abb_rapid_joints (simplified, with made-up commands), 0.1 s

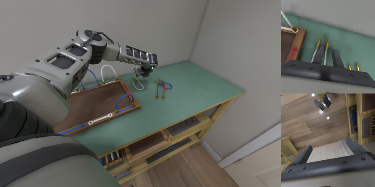R joints -2 134 6 132 -53 64 -109, 301 -290 1054, 0 0 -100, 56 83 0, 110. L joints 96 36 -124 64 -117 68 103, 618 420 916, 32 58 -74, 88 -48 0, 29. Torso joints 417. Base. Head 35 41. Camera 108 49 1298, 61 44 -66, 58 -81 0
T_ROB_R: MoveAbsJ [-2.5,134.3,6.0,131.9,-52.9,63.7,-109.3], v10, fine, tool0;
T_ROB_R: g_MoveTo 110.0;
T_ROB_L: MoveAbsJ [96.2,35.9,-124.3,64.4,-116.6,67.8,103.2], v10, fine, tool0;
T_ROB_L: g_MoveTo 28.5;
Set_torso [417.5];
Set_base [0.0,0.0,0.0];
Set_head [35.5,41.4];

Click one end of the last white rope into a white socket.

T_ROB_L: MoveAbsJ [95.7,35.7,-124.3,63.6,-116.6,67.3,102.9], v40, fine, tool0;
